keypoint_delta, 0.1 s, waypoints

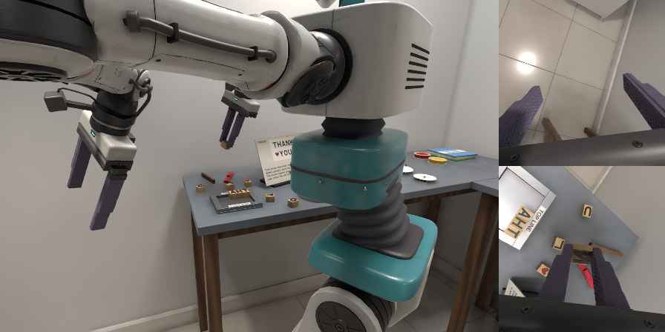R -81 189 925, -36 92 13, -68 -35 64, 27. L -321 216 486, -46 88 9, -65 -41 64, 115. Base. Camera 1174, 0 29 96, 100 1 0

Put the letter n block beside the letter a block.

R471533450527503477549525483 L500499500500500501500500501
